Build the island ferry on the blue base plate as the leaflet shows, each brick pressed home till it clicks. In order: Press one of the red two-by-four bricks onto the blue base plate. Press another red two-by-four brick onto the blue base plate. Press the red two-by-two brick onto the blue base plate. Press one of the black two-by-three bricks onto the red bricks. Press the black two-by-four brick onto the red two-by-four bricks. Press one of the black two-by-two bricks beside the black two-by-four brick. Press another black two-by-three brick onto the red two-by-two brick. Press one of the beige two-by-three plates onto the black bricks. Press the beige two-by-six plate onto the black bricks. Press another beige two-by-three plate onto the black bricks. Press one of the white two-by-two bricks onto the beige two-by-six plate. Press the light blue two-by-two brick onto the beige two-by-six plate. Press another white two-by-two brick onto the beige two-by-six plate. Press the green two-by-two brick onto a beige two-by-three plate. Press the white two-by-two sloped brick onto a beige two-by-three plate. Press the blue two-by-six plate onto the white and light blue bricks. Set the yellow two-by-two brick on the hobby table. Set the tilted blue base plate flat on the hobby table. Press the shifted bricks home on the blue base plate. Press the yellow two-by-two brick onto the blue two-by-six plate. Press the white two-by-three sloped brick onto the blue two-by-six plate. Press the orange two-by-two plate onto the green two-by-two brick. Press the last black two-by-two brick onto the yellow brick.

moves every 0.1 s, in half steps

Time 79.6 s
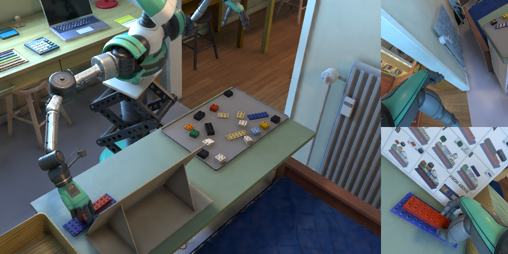C540 R410773460500600500575500434025t515528624i523568625m507568625r490540563l479539557e380709555 L558727734501600500408501538096t515512623i521394624m504394625r487393622l472396602e495747771

Rr500500497
Rl500500498
Rr500501497l500500498
hold
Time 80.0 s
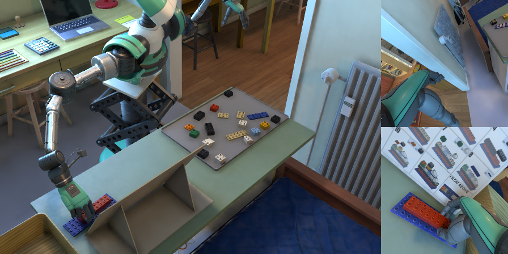C540 R410773460500600500575500434025t515528624i523568625m506568625r490541559l479540554e380709555 L558727734501600500408501538096t515512623i521394624m504394625r487393622l472396602e495747771

Rr500501497l500501498
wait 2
R498502501r500501498l500501499
R498506501
R499510502
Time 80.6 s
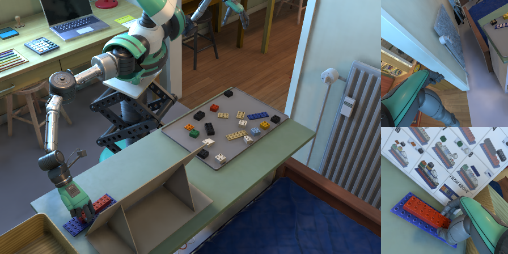C540 R410773460500600499575499434025t515528624i523568625m506568625r490542556l478541552e380709555 L558727734501600500408501538096t515512623i521394624m504394625r487393622l472396602e495747771

R497514503
R497520503
R497524503
R497528505
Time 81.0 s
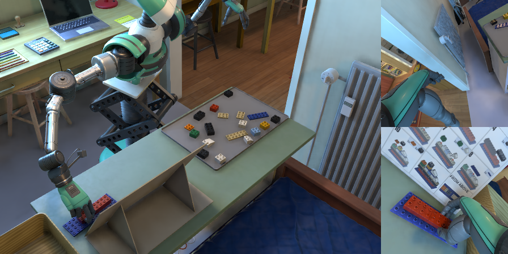C540 R410774460501600498575498433025t514528624i523568625m506568625r490542556l478541552e379710555 L558728735501600500408501538096t515512623i521394624m504394625r487393622l472396602e495747771

R495530506
R495534506
R494538506
R499504496502500501500
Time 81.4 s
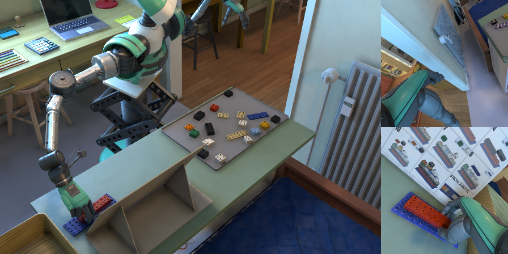C540 R410774461501600498574498433025t514529623i523568625m506569625r490542556l478541552e379710555 L558728735501600500408501538096t515512623i521394624m504394625r487393622l472396602e495747771

R499504496
hold
hold
hold
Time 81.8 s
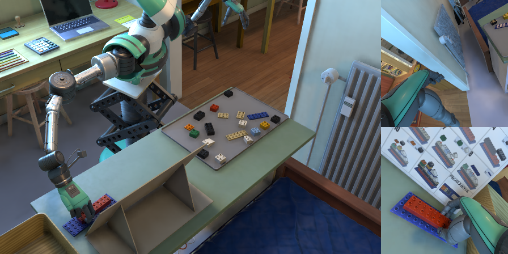C540 R410774460501600499574498433025t514528624i523568625m506568625r490542556l478541552e379710555 L558727734501600500408501538096t515512623i521394624m504394625r487393622l472396602e495747771

hold
R497502505503498503500
R497498509503500503500
R493498517
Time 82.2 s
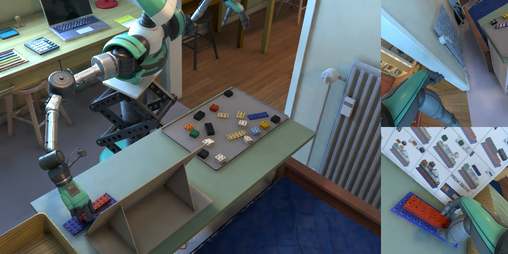C540 R410774461500600500574500433025t514528624i523568625m506568625r490542556l478541552e379709556 L558727734501600500408501538096t515512623i521394624m504394625r487393622l472396602e495747771

R487500527500506500500
R487500531500508500500
R488500529500506500500
R491500519500504500500
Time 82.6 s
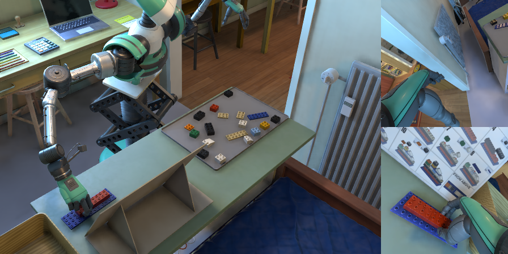C540 R407774467500600499571500430025t514528624i523568625m506568625r490542556l478541552e373707562 L558727734501600500408501538096t515512623i521394624m504394625r487393622l472396602e495747771

R495500512
hold
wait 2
Rt502522493i499489497m500489496
Rt500501500i500499500m500499500
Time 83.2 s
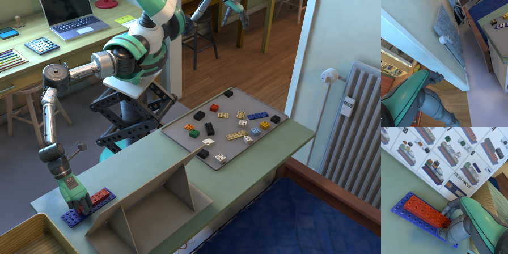C540 R407774468500600499571500430025t514528624i523568625m506568625r490542556l478541552e372706563 L558727734501600500408501538096t515512623i521394624m504394625r487393622l472396602e495747771

Rt500499500i500501500m500501500
Rt500499500i500502500m500502500
Rt500499499i500502500m500502500
Rt500499499i500503500m500503500
